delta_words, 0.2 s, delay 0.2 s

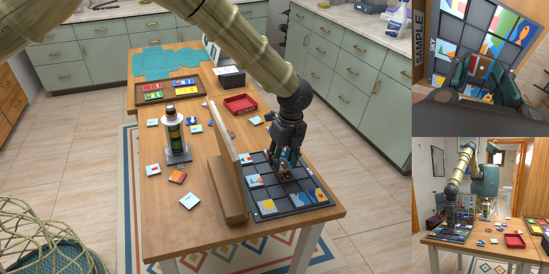R 200 580 578, 0 100 0, 96 0 30, 45. Base. Camera 653, -4 63 77, 100 6 0

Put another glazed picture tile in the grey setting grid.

R right 24 down 16 near 51 cw 5 close 15 B500500500
